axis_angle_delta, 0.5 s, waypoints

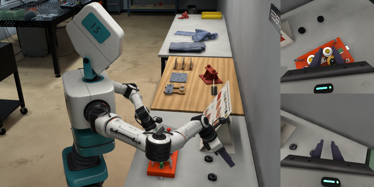R 591 -381 162, 56 -13 -82, -21 -98 0, 34. L 394 -130 68, 37 -43 -83, -75 -66 0, 42. Base. Camera -121 -1372 1059, 26 87 -43, 95 -31 -3

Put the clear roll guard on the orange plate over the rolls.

right position: 0.0 0.0 0.0; rotation: 0.67 -0.49 -0.56 0.1
left position: 0.0 0.2 0.7; rotation: 0.83 0.56 0.00 0.5
